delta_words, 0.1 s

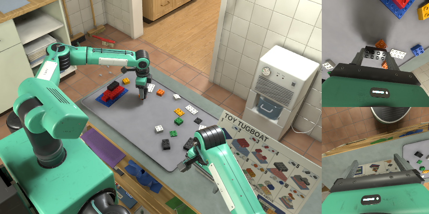R 145 903 540, 0 100 0, -69 0 72, 110. L -81 1090 1158, 0 100 0, 19 0 98, 63. Base. Camera 1158, 1 72 69, 100 -1 0

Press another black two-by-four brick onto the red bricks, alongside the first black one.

R away 1 L left 48 away 18 cw 8 close 12 B500500500
